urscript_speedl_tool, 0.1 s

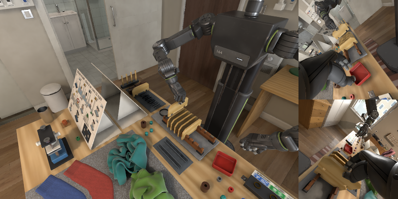R 150 554 635, 2 100 -2, 62 -3 -79, 3, tips 13 30 104, 20 46 105, 6 46 105, -9 35 47, -18 35 43. L 401 574 351, 0 100 -1, 76 0 -65, 24, tips 13 -21 104, 20 -58 106, 5 -57 105, -8 -34 55, -18 -32 50. Base. Camera 734, -1 65 76, 100 2 0

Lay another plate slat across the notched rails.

speedl(in_tool([-0.003, 0.235, -0.019, 0.00, 0.00, 0.00]), a=5) # right
rq_move(255) # right
set_thumb([0.000, 0.000, 0.000]) # right
set_index([0.000, 0.000, 0.000]) # right
set_middle([0.000, 0.000, 0.000]) # right
set_ring([0.000, 0.000, 0.000]) # right
set_little([0.000, 0.000, 0.000]) # right
speedl(in_tool([-0.001, 0.003, 0.001, 0.00, 0.00, 0.00]), a=5) # left
rq_move(178) # left
set_thumb([0.000, 0.000, 0.000]) # left
set_index([0.000, 0.000, 0.000]) # left
set_middle([0.000, 0.000, 0.000]) # left
set_ring([0.000, 0.000, 0.000]) # left
set_little([0.000, 0.000, 0.000]) # left
set_base([0.000, 0.000, 0.00])
